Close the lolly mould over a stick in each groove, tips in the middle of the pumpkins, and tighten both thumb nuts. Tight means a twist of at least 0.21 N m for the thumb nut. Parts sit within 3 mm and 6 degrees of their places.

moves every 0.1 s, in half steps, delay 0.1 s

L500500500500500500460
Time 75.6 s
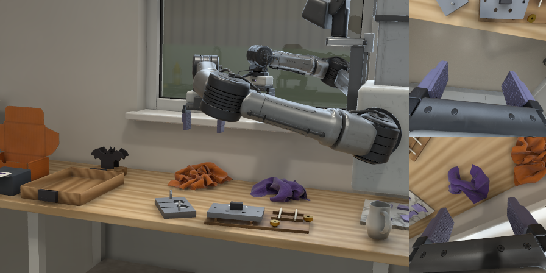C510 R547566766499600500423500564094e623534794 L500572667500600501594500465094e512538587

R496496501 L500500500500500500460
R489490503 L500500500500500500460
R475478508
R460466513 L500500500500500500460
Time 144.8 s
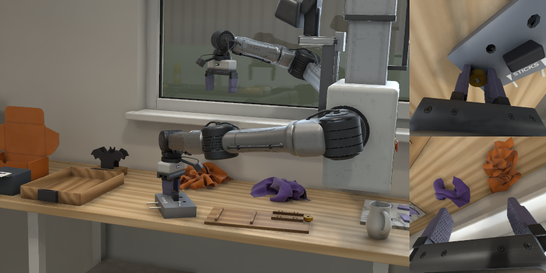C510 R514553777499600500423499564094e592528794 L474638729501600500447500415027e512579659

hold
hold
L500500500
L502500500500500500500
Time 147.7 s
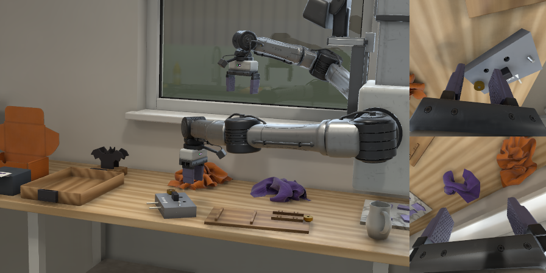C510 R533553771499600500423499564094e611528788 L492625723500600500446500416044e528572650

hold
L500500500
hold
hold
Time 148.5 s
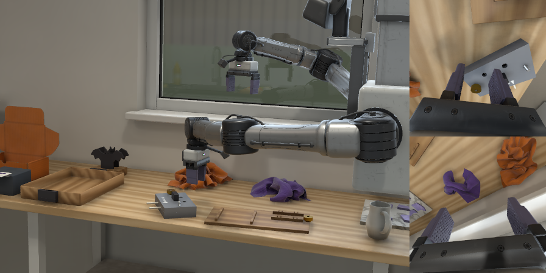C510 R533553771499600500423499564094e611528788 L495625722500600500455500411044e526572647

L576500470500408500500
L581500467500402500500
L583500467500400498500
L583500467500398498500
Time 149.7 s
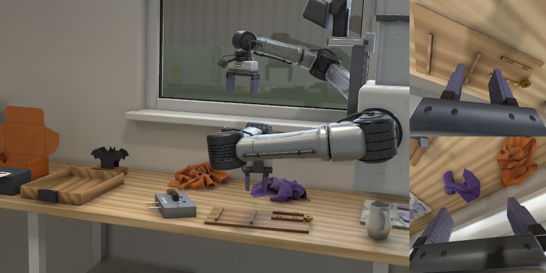C510 R533553771499600500423500564094e611528788 L546625701499600500599500512044e516578625

L586502468500392500500
L587508466500394500500
L587514466500394500500
L585520466499394498500
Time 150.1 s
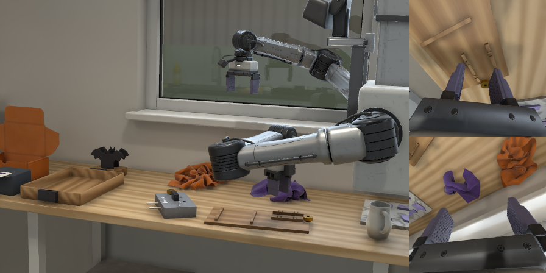C510 R533553771499600500423499564094e611528788 L563626694500600501565500576044e518585626

L583524467499396498500e519530521
L580526469498400500500e519524523
L564520475500420500500
L546514483500444500500
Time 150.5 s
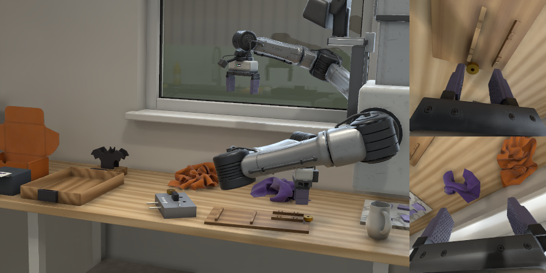C510 R534553771499600500423499564094e611528788 L578630688500600500507500600044e522592630

L523508489500468500500
hold
hold
hold
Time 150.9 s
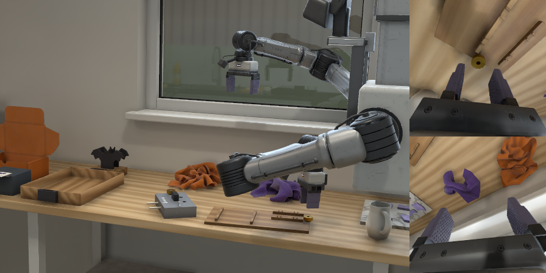C510 R534553771499600500423499564094e611528788 L584632686500600500480500598044e524596631

hold
L500514500
L500530500
L500538500
L500538502
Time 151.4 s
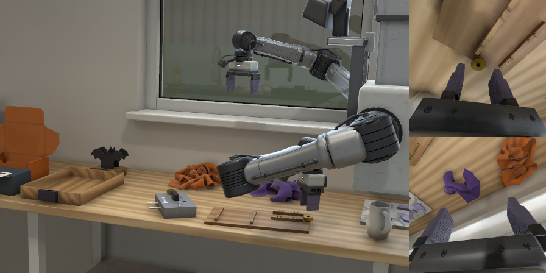C510 R533553771499600500423499564094e611528788 L584635686500600500480500598044e525598631

L500534502
L500530500
L500522500
L500516500
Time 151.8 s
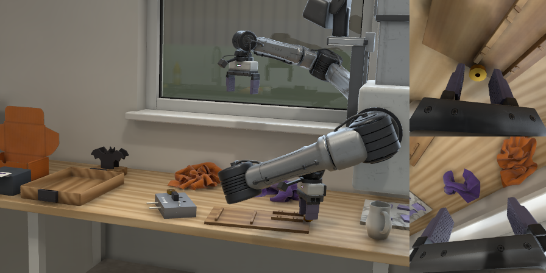C510 R534553771499600500423499564094e611528788 L584642686500600500480500598044e526601629

L500508500
hold
hold
L500500500498500500460
L500500500498500500460
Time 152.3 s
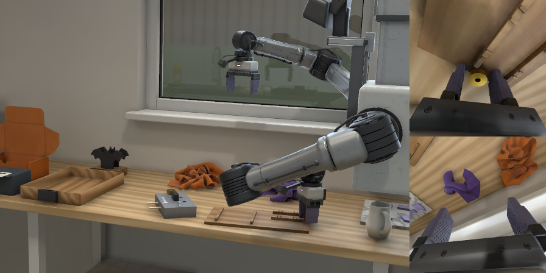C510 R534553771499600500423499564094e611528788 L584644686500600500480500598044e526602629

L500500500500500500460
L500500500500500500460
hold
hold
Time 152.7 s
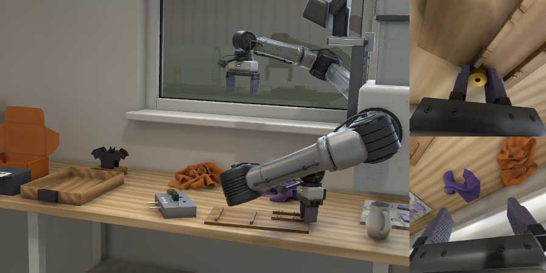C510 R534553771499600500423499564094e611528788 L584644686500600500480500598029e526602629

L500498500
L500486500
L500466500
L498438501502500500500
L493418502504498501500
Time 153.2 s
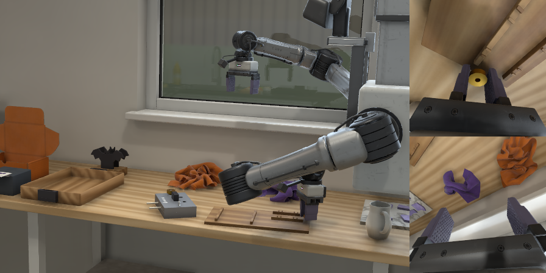C510 R534553771499600500423499564094e611528788 L584641686500600499480501598029e526601630

L472422505512492503500
L444442509523486506500
L408468514534476511500e461476426
L384486518544468515500e464486406
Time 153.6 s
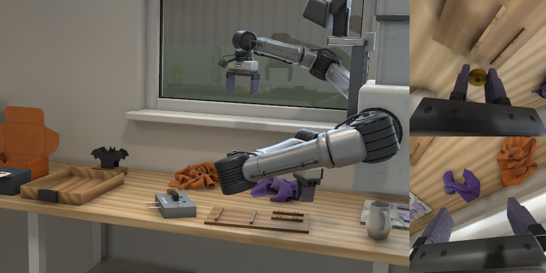C510 R534553771499600500423499564094e611528788 L579627687498600508475492597029e522594628

L371496521545466518500e472498400
L367498520543466517500e483504405
L366500518532466514500e489504421
L366500516521464507500e492500440
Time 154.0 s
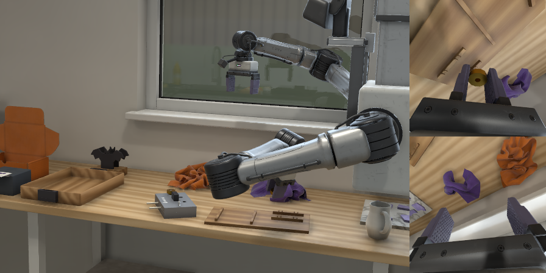C510 R534553771499600500423499564094e611528788 L554625691483592535457461582029e516592609

L369500514512464503500e494496459
L369500512507466498500e496494474
L369502510500466492500e497490489
L369506510493466486500e496486507
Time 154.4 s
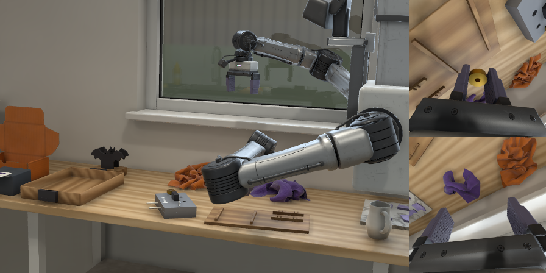C510 R534554771499600500423499564094e611528788 L530625694471588539443452566029e514592599

L374510509483466477500e497482530
L378512509473466466500e497476553
L387512507470468462500
L398512505470470464500
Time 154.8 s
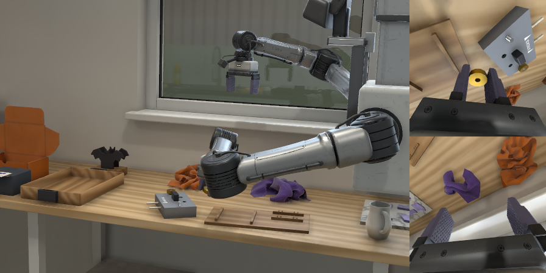C510 R534554771499600500423499564094e611528788 L501626696478595522420469552029e514588604

L423510503475476469500
L448506503479482476500
L470502503487490486500
hold
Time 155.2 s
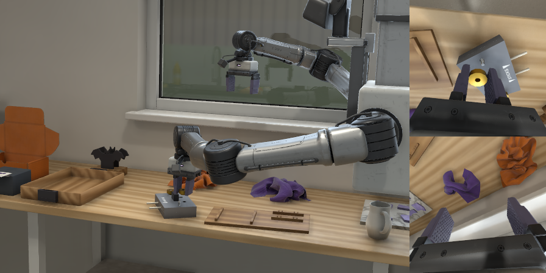C510 R533553771499600500423499564094e611528788 L484628696498600502408497540029e515583619

hold
hold
hold
L500500500
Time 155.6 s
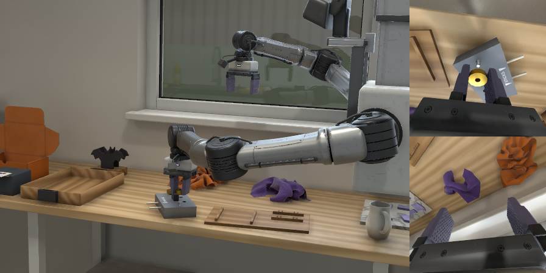C510 R534553771499600500423499564094e611528788 L483628697500600500408500538029e516583622

L500504498
L499508498
L499510498
L498510500
L500510500
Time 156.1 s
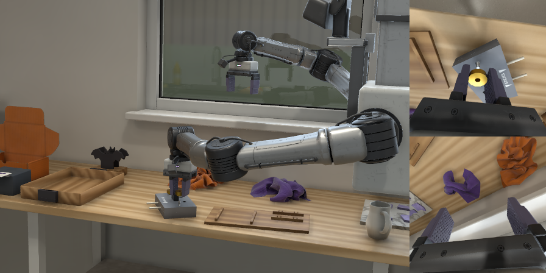C510 R534553771499600500423499564094e611528788 L482630696500600500408500538029e516583622

L500512500
L500512500
L500510500
L500510502
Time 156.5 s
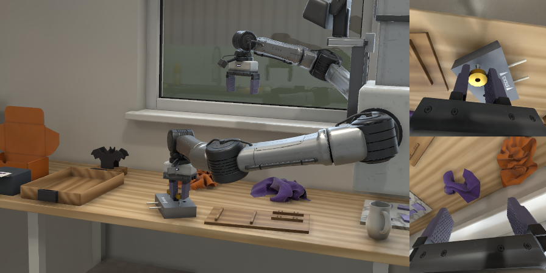C510 R534553771499600500423499564094e611528788 L482632696500600500408500538029e516584622

L500510500
L500510500
L500510500
L500510500
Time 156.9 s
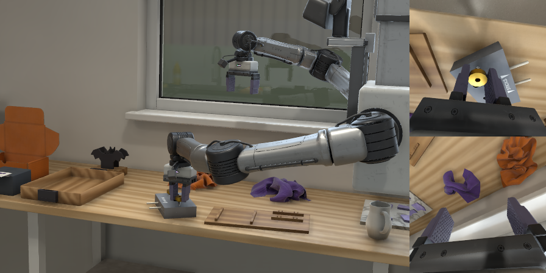C510 R534553771499600500423499564094e611528788 L482634696500600500408500538029e517585622

L500510500
L500510500
L500512500
L500508500
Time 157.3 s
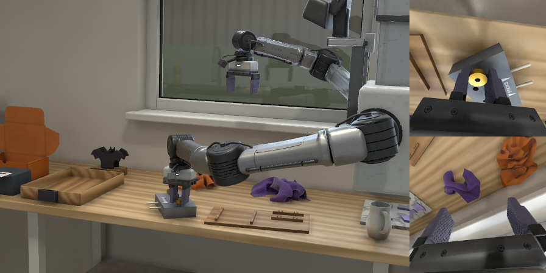C510 R534553771499600500423499564094e611528788 L482636696500600500408500538029e517586623

hold
hold
L500504498500548500500
L500504498500596500500
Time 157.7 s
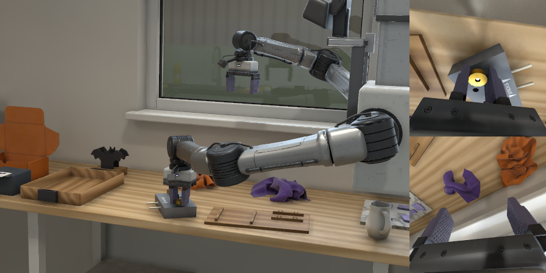C510 R533553771499600500423499564094e611528788 L482637696500600500408500538028e517587623

L500504498500622500500
L500504498500624500500
L500504498500624500500
L500504498500624500500
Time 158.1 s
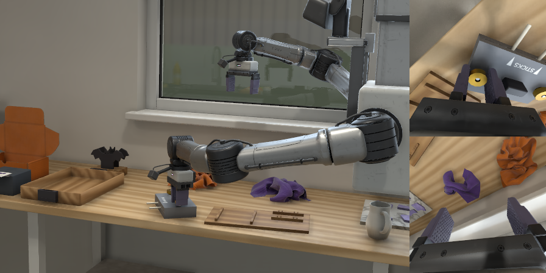C510 R533553771499600500423499564094e611528788 L482637696500600500468500595028e517585622

L500504498500624500500
L500504498500626500500
L500504498500626500500
L500504498500624500500
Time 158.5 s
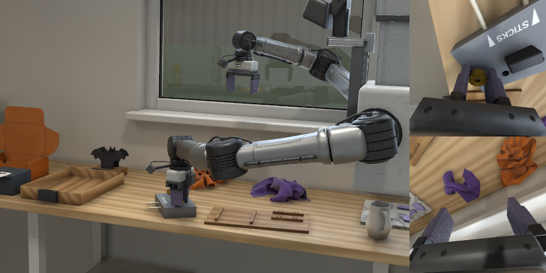C510 R533553771499600500423499564094e611528788 L482637696500600500552500585028e516583622

L500504498500624500500
L500504498500626500500
L500504498500626500500
L500504498500624500500
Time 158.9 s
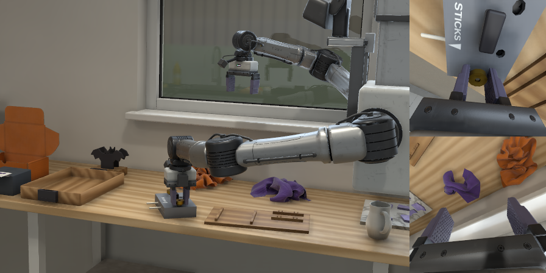C510 R533553771499600500423499564094e611528788 L482637696500600500599500516028e516581622

L500504498500624500500
L500504498500624500500
L500504498500626500500
L500502498500626500500
